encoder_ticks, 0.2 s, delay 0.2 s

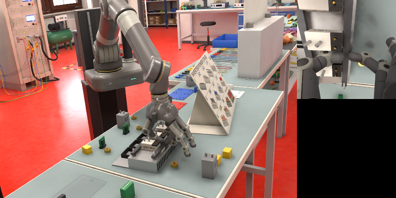R joints 7 47 8 81 -21 63 -57, 694 -6 56, -3 5 -100, 76 65 1, 7, tips 0 -17 157, 30 96 176, 0 13 159, -30 95 176. Torso joints 724. Base. Camera 1642 -448 606, -87 36 -34, 41 91 -8
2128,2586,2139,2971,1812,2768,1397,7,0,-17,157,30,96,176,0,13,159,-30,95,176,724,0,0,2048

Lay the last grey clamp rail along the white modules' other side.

2129,2588,2139,2969,1813,2768,1396,14,0,-21,157,30,95,176,0,17,160,-30,95,176,724,0,0,2048
